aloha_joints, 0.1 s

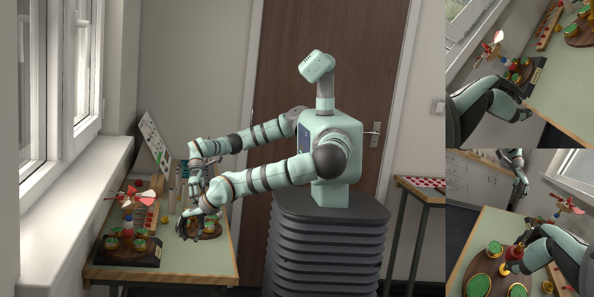R joints 64 28 -54 88 99 -69 24, 467 64 114, -32 19 -93, 48 87 1, 29, tips 13 16 105, 20 57 105, 5 58 105. L joints 61 92 -74 105 97 -33 13, 499 377 113, 0 0 -100, -91 42 0, 19, tips 13 -24 105, 20 -55 105, 5 -55 105. Torso joints 240. Base. Camera 532 1634 689, -8 -97 -23, -99 6 9
[1.066, 1.603, -1.296, 1.825, 1.688, -0.571, 0.223, 0.23, 0.013, -0.024, 0.105, 0.020, -0.055, 0.105, 0.005, -0.055, 0.105, 1.121, 0.487, -0.940, 1.527, 1.732, -1.213, 0.422, 0.36, 0.013, 0.016, 0.105, 0.020, 0.057, 0.105, 0.005, 0.058, 0.105, 0.240, 0.000, 0.000, 0.000]

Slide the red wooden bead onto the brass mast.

[1.065, 1.603, -1.296, 1.825, 1.688, -0.571, 0.222, 0.23, 0.013, -0.024, 0.105, 0.020, -0.055, 0.106, 0.005, -0.055, 0.105, 1.069, 0.459, -0.951, 1.482, 1.688, -1.172, 0.354, 0.18, 0.014, 0.030, 0.102, 0.019, 0.052, 0.104, 0.005, 0.050, 0.103, 0.240, 0.000, 0.000, 0.000]
